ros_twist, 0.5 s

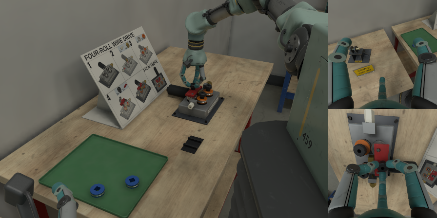R 248 -728 104, 0 2 -100, 63 -78 -1, 21, tips 0 -18 145, 17 8 145, -16 10 146. L 503 145 304, 69 -54 -47, -42 -84 35, 142, tips 0 82 147, 71 -41 147, -71 -41 147. Base. Camera 319 345 624, 4 -86 -51, -100 -5 0

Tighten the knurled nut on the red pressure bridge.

right_twist: {linear: {x: 0.000, y: 0.000, z: -0.001}, angular: {x: -0.01, y: 0.00, z: -2.16}}
right_gripper: {position: 0.006}
right_thumb: {thumb_x: 0.000, thumb_y: 0.000, thumb_z: 0.000}
right_index: {index_x: 0.000, index_y: 0.000, index_z: 0.000}
right_middle: {middle_x: 0.000, middle_y: 0.000, middle_z: 0.000}
left_twist: {linear: {x: 0.000, y: 0.000, z: 0.000}, angular: {x: 0.00, y: 0.00, z: 0.00}}
left_gripper: {position: 0.142}
left_thumb: {thumb_x: 0.000, thumb_y: 0.000, thumb_z: 0.000}
left_index: {index_x: 0.000, index_y: 0.000, index_z: 0.000}
left_middle: {middle_x: 0.000, middle_y: 0.000, middle_z: 0.000}
cmd_vel: {linear: {x: 0.000, y: 0.000}, angular: {z: 0.000}}
